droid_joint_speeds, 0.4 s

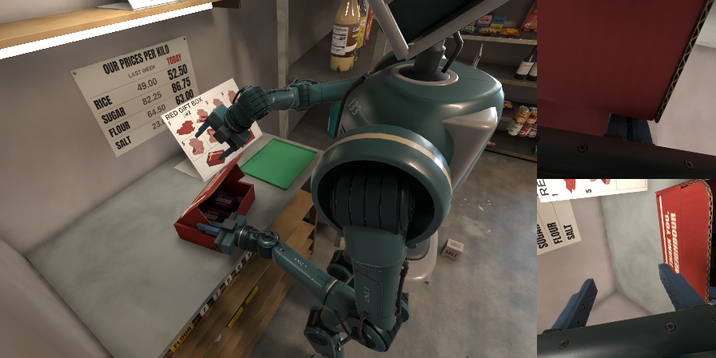R joints 71 6 -71 106 28 -103 -16, 495 51 296, 72 6 -69, -69 -6 -72, 78. L joints -17 5 -16 105 -95 -24 97, 472 186 102, 99 12 0, -12 99 -3, 3. Torso joints 479. Base. Camera 51 514 698, 37 -65 -66, -89 -46 -5

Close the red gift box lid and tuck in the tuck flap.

[-0.15, 0.05, -0.18, 0.13, -0.09, 0.02, 0.16, 0.29, 0.00, 0.00, -0.01, -0.01, -0.01, -0.01, 0.02, 0.95, 0.002, 0.000, 0.000, 0.000]
